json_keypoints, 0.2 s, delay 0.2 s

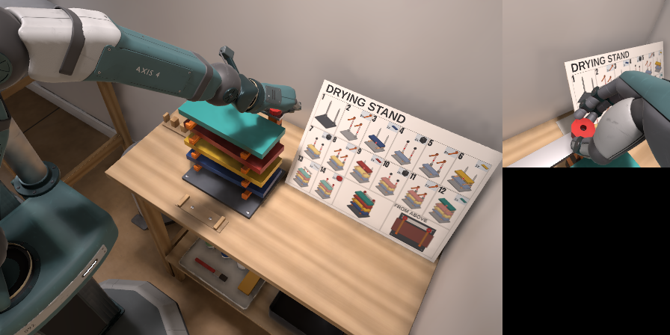R 250 608 259, -30 44 -85, 82 57 0, 22, tips 11 29 123, 25 64 125, 6 69 125. Base. Camera 568 31 874, -34 51 -79, 83 56 1
{"arm": {"points": [285.9, 555.8, 360.9, 232.8, 596.4, 259.0, 267.5, 620.2, 259.1], "thumb": [10.5, 29.3, 122.8], "index": [24.7, 63.8, 125.2], "middle": [6.4, 68.9, 124.7]}, "base": [0.0, 0.0, 0.000]}

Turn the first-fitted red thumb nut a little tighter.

{"arm": {"points": [288.8, 553.3, 359.3, 233.1, 592.5, 257.8, 272.1, 618.9, 257.5], "thumb": [10.4, 25.9, 123.0], "index": [24.8, 67.2, 125.4], "middle": [6.5, 72.0, 124.7]}}
